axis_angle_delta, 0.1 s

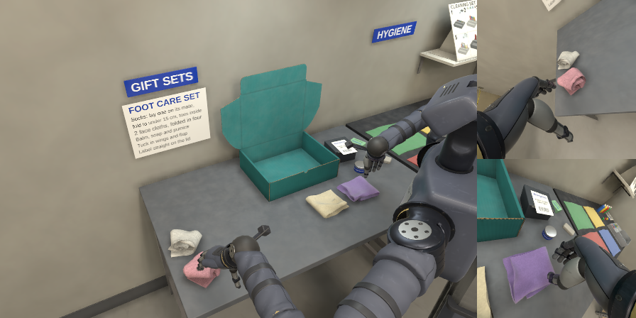R 306 -405 917, 1 0 -100, 17 -99 0, 30, tips 15 24 124, 21 69 125, 4 69 125, -13 70 122, -28 72 110. L 506 352 964, 0 0 -100, -99 14 0, 96, tips 15 13 123, 21 -106 124, 4 -106 125, -13 -107 121, -27 -101 104. Base. Camera 104 819 1809, 47 -67 -58, -83 -55 -3

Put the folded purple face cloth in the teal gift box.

right position: -0.7 -0.4 0.0; rotation: 0.00 -0.02 -1.00 1.1; gripper: 3.0; thumb: 0.0 0.1 0.0; index: 0.0 0.0 0.0; middle: 0.0 -0.1 0.0; ring: 0.0 0.0 0.0; little: 0.0 -0.1 0.0
left position: 0.2 -0.3 0.0; rotation: -0.04 0.03 -1.00 0.5; thumb: 0.0 0.0 0.0; index: 0.0 0.0 0.0; middle: 0.0 -0.1 -0.1; ring: 0.0 0.0 0.0; little: -0.1 -0.3 -0.2
base: 0.2 0.0 0.5
